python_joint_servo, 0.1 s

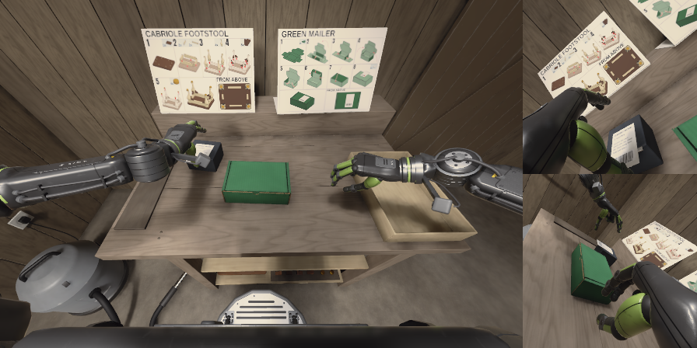R joints 110 84 -122 116 -35 36 109, 404 -230 1007, 17 39 -90, 36 83 43, 26, tips 15 26 124, 24 68 126, 6 67 125, -10 40 66, -22 39 59. L joints 88 61 -97 126 16 -62 84, 538 201 1035, 51 -3 -86, -86 7 -51, 96, tips 15 12 123, 24 -105 124, 6 -106 125, -10 -40 66, -21 -39 60. Torso joints 435. Base. Head 0 49. Camera 100 -1 1402, 66 0 -75, 0 -100 0
right.servo_j([1.923, 1.463, -2.132, 2.028, -0.615, 0.623, 1.910])
right.gripper.move(0.026)
right.move_thumb(0.015, 0.026, 0.124)
right.move_index(0.024, 0.068, 0.126)
right.move_middle(0.006, 0.067, 0.125)
right.move_ring(-0.010, 0.040, 0.066)
right.move_little(-0.022, 0.039, 0.059)
left.servo_j([1.531, 1.059, -1.685, 2.206, 0.280, -1.085, 1.474])
left.gripper.move(0.096)
left.move_thumb(0.015, 0.012, 0.123)
left.move_index(0.024, -0.105, 0.124)
left.move_middle(0.006, -0.106, 0.125)
left.move_ring(-0.010, -0.040, 0.066)
left.move_little(-0.021, -0.039, 0.060)
torso.move(0.435)
base.move(0.000, 0.000, 0.000)
head.move(-0.001, 0.851)

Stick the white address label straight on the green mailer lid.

right.servo_j([1.924, 1.466, -2.133, 2.031, -0.618, 0.622, 1.914])
right.move_index(0.025, 0.068, 0.126)
right.move_middle(0.006, 0.068, 0.125)
right.move_little(-0.021, 0.040, 0.059)
left.servo_j([1.393, 1.219, -1.691, 2.276, -0.043, -0.949, 1.600])
left.gripper.move(0.076)
left.move_thumb(0.015, -0.006, 0.125)
left.move_index(0.024, -0.093, 0.125)
left.move_middle(0.006, -0.094, 0.125)
head.move(0.000, 0.848)
